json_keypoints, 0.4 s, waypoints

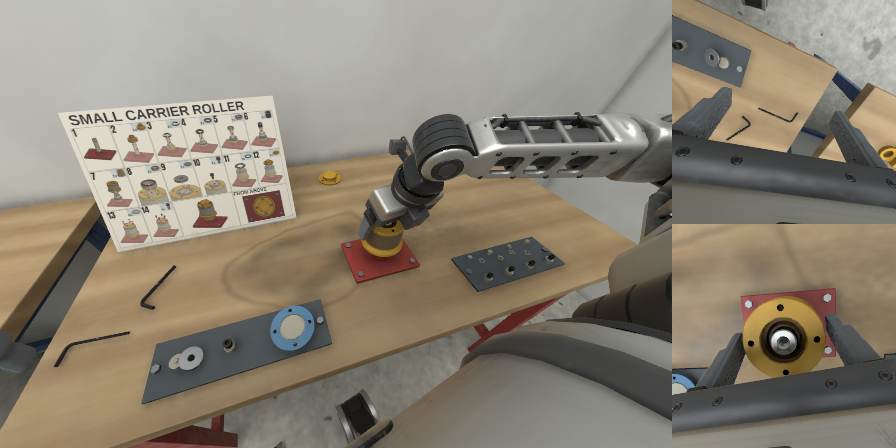R 357 -269 98, 34 -1 -94, -4 -100 0, 88. L 305 265 182, 0 0 -100, 0 100 0, 110. Base. Camera 113 -37 419, 64 -32 -70, -45 -89 0
{"right": {"points": [315.8, -268.3, 210.2, 358.9, -215.4, 97.7, 354.9, -323.6, 97.3]}, "left": {"points": [305.0, 264.7, 302.2, 304.8, 329.6, 182.2, 304.9, 199.6, 182.3]}, "base": [0.0, 0.0, 0.000]}

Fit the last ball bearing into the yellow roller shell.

{"right": {"points": [320.3, -275.7, 249.4, 362.7, -223.0, 136.5, 358.7, -331.2, 136.4]}, "left": {"points": [304.9, 264.7, 302.6, 304.8, 329.6, 182.6, 304.9, 199.6, 182.7]}}
